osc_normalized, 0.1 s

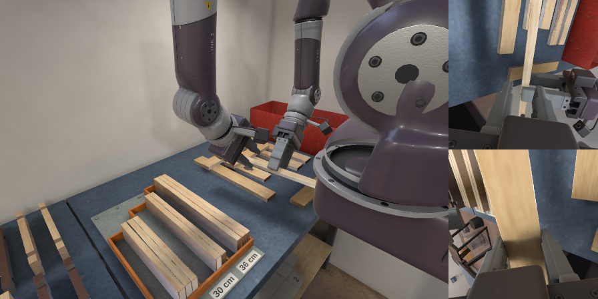R 306 -22 139, -7 65 -75, 10 -75 -66, 46. L 339 54 191, 1 -70 -72, 0 -72 70, 28. Base. Camera 31 448 456, 64 -63 -44, -71 -71 -2

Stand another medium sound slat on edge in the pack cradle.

[-0.021, 0.024, 0.007, 0.027, -0.004, -0.048, 0.22, 0.002, -0.046, -0.044, -0.006, 0.001, 0.000, 0.40, 0.000, 0.000, 0.000]
